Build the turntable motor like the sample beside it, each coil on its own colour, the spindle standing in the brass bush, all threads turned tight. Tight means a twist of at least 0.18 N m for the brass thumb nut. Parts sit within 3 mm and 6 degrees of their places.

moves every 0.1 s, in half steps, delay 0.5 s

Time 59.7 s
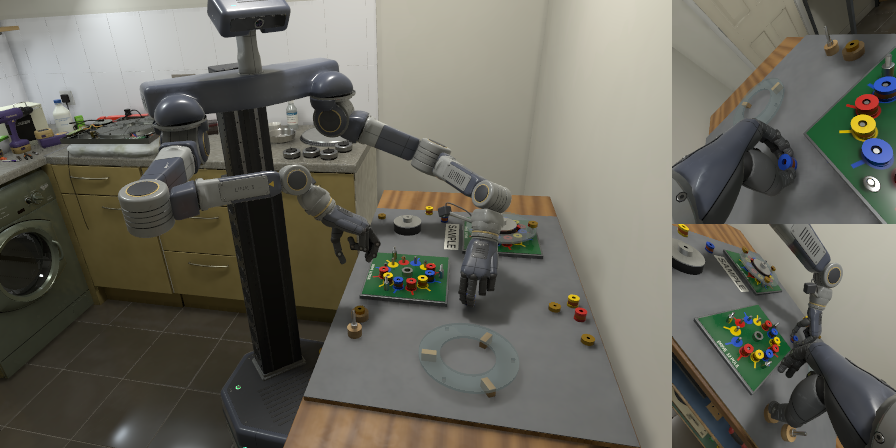C527 R497643486503600493600497496044t515517624i524576626m506577625r490541564l478540558e396592461 L568665478500600500542500591015t515469624i524440625m506437624r490460561l479460555e561614575

L442490598500504502500t501495499i499503499m500502499r499498499e479518590
L440508596t501496499i499502499m500501499r499498500e469524587
L443522592502504500500t500497499r499499502l500500501e460528584
L451528575i500502500m500501500r500500503l500501502e460526568
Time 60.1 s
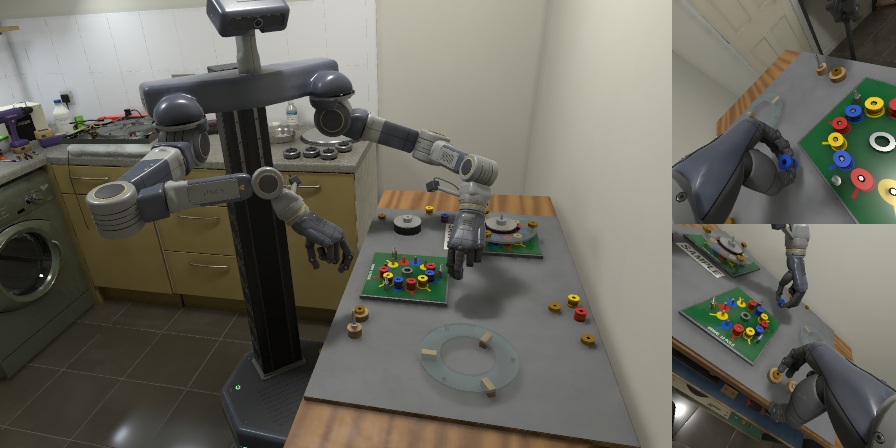C527 R487643481500600501598500480044t515517624i524576626m506577625r490541566l478539559e386592462 L559653492501600500542500591015t515469624i524440625m507437625r491459557l479459552e563611590

L466528550t501495499i500503500m500502500e466520546
L481520528t501490498i499505499m499504499r500500501
L493508511r500499498l501499499
Lt501493498l501499498
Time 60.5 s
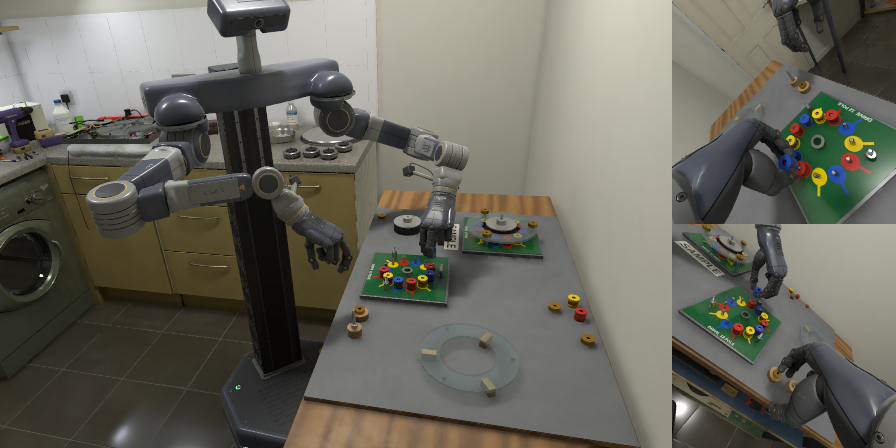C527 R487643481500600500598500480044t515517624i524576626m506577625r490541566l479539560e386592462 L549653510501600499544500590017t515470624i524439625m507437625r490458557l478459552e558615606

Lt501495499m500503500
Lt500497499i500504499m500502500r500501500l500500501
Lt500497499i500503499r500501502l500501502
Lt500498499i500502499m500501499r500501503l500501503
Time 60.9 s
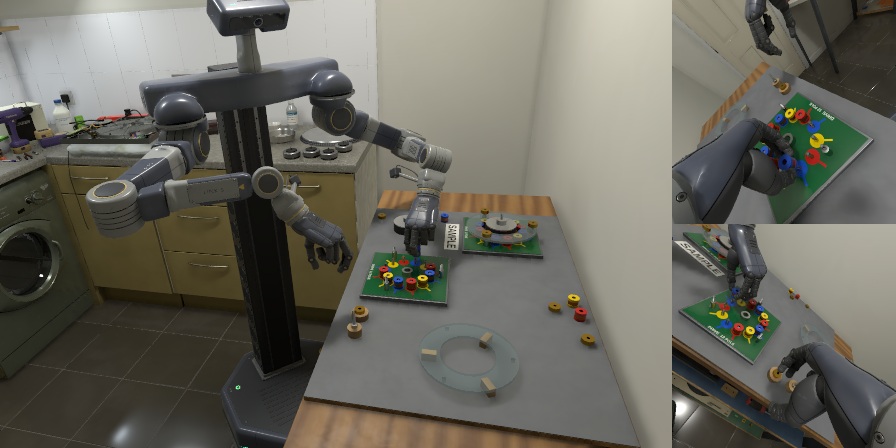C527 R487643481500600500598500480044t515517624i524576626m506577625r490541566l479539560e386592462 L543658520501600500545500590016t515469624i524440626m506437625r490458559l478460554e550620617

Lr500501503
Lt500498500r500501503l501501502
Lt500495499
Lt501491498i499504499m500503499r500500499
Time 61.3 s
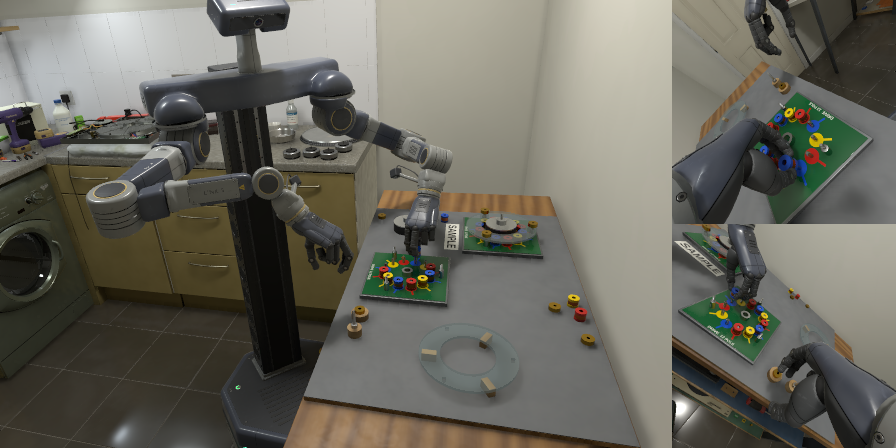C527 R487643481500600500598500480044t515517624i524576626m506577625r490541566l479539560e386592462 L543658520500600500545499590017t515470624i524440626m506437626r490458558l478459553e550620617

Lr500499497l500499498
hold
L498500502t501494499r500499498
L500502502t501495499i499503499m500502499l500499499
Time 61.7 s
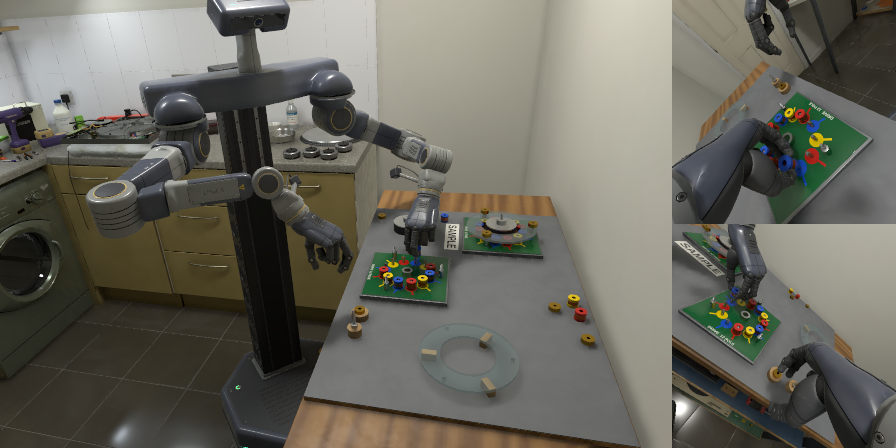C527 R487643481500600500598500480044t515517624i524576626m506577625r490541566l479539560e386592462 L543658520500600500545499590017t515471624i524440625m506437625r490459562l479461556e550620617

hold
L498498502t500496499
Lt500497500i500502500m500501500r500501501l501501501
Lr500501502l501501502
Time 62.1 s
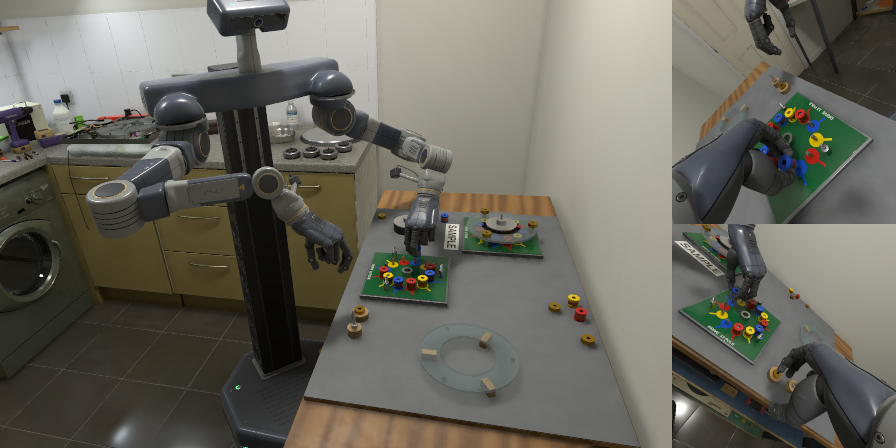C527 R487643481500600500598500480044t515517624i524576626m506577625r490541566l479539560e386592462 L543658520500600500545499590016t515470624i524440625m506437625r490458559l478460554e550620617

L498504502t500497499
L496508503r500500502l500500502
L496516503t500498499m500501500r500500502
L496520502l500501502
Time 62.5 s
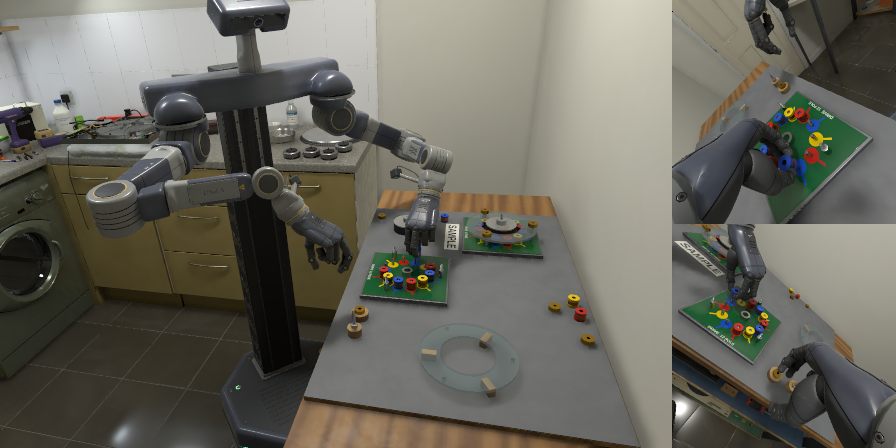C527 R487643481500600500598500480044t515517624i524576626m506577625r490541566l479539560e386592462 L543658520500600500545499590017t515470625i523440625m506437625r490458559l478459554e550620617

L498524502r500501502
L498524502t500498500
hold
L498502502i500501500l500500501
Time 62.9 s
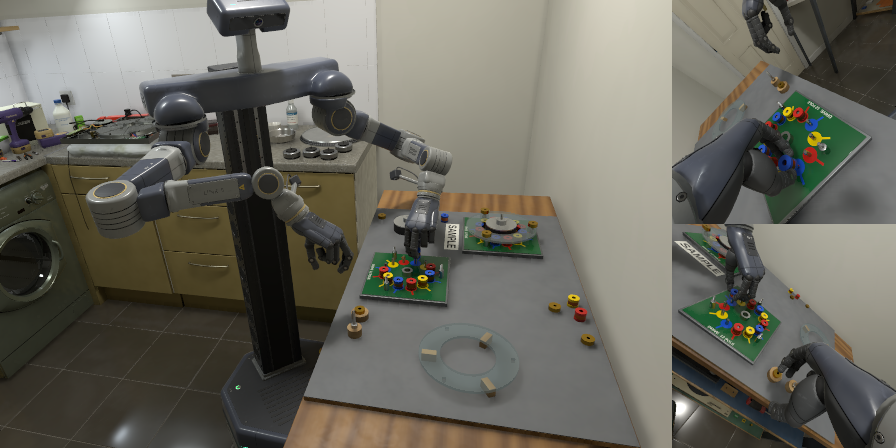C527 R487643481500600500598500480044t515517624i524576626m506577625r490541566l479539560e386592462 L542660520500600500545499589017t515470624i524440626m506437625r490459562l479460556e549621618

Lr500500501
hold
Lt500499500
L500500502500502500500i500501500m501500500
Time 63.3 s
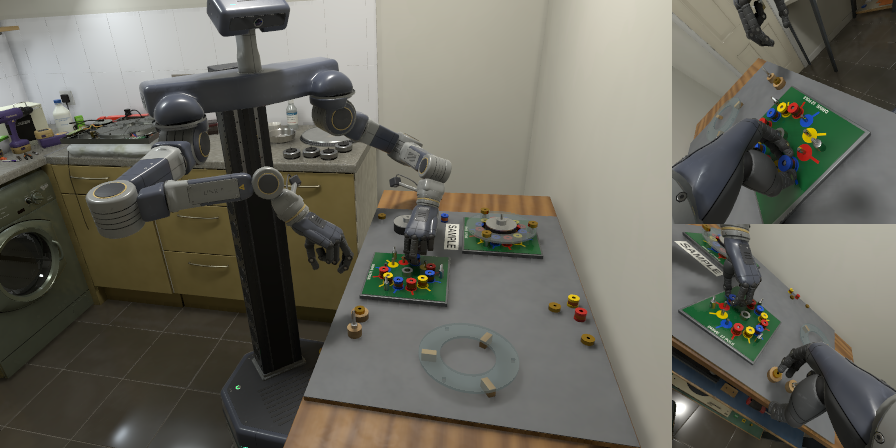C527 R487643481500600500598500480044t515517624i524576626m506577625r490541566l479539560e386592462 L542665520500600500545499590017t515471625i524440626m506437626r490460564l479461557e548623618

L500500502500504500500t500501500i500499500m500499500r500500499
L500500500500504500500t500502500i500498500m500498500
L498496500500504500500t500504500i500496500m499496500
L498472502t500505500i500495500m500495500
L498448502t500511500i500486500m500489500r500500501
L498438502500496500500t500509500i500487500r500500502l500500501e520472498
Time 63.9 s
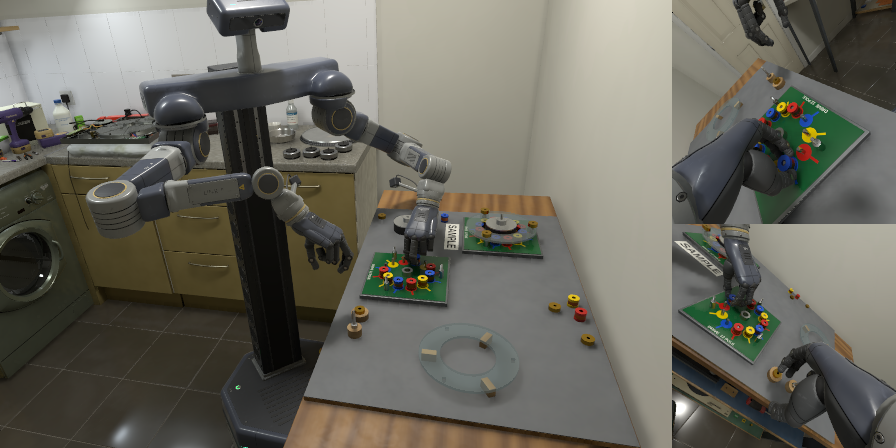C527 R487643481500600500598500480044t515517624i524576626m506577625r490541566l479539560e386592462 L542665520500600500546499589018t515471625i524440626m506436626r490460564l478461558e548623618

L498442502500494500500i500491499e518474500
L498466502e510484499
Le504494498
L498498500
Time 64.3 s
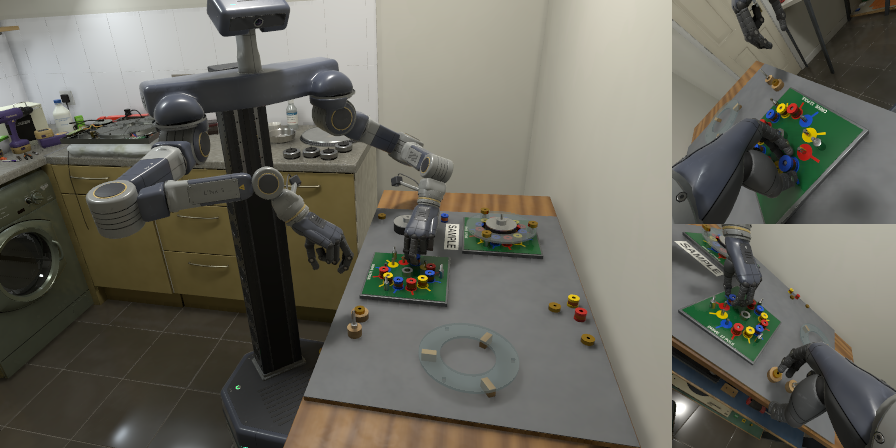C527 R487643481500600500598500480044t515517624i524576626m506577625r490541566l479539560e386592462 L543661520500600500547499588027t515475625i524435626m506432626r490460564l478461558e550621617

hold
Lt500499499
L498500502 B500499503
B500497509
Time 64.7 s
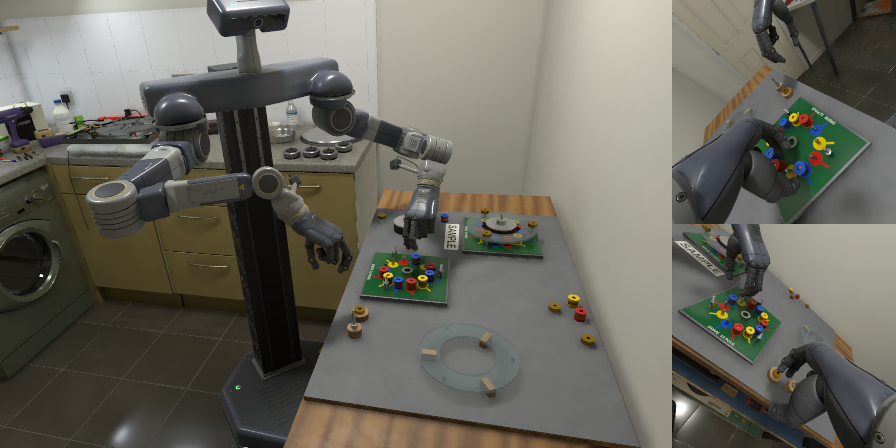C527 R487643481500600500598500480044t515517624i524576626m506577625r490541566l479539560e386592462 L542652520500600500545500589044t515483625i524424625m506424626r490460565l478461559e552617617

B500494517
B500492523
B500491529
B500489535
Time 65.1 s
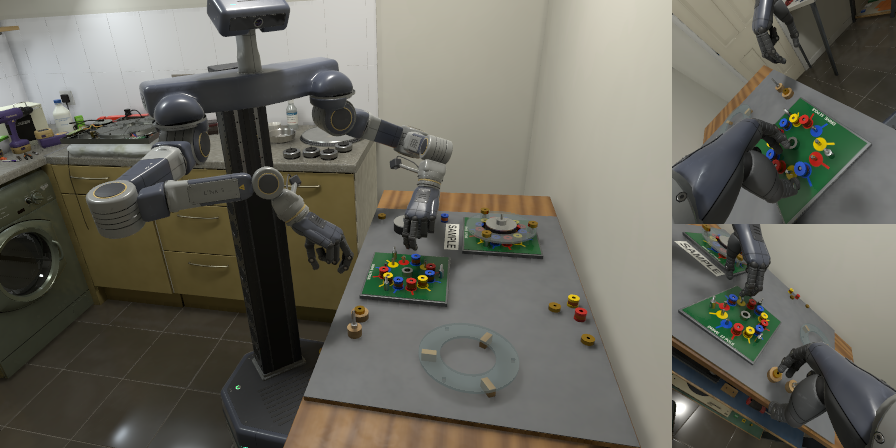C527 R487643481500600500598500480044t515517624i524576626m506577625r490541566l479539560e386592462 L542652520500600500545500589044t515483624i524424625m506424626r490460565l478461559e552617617

B500487541
B500485547
B501484552
B501482557
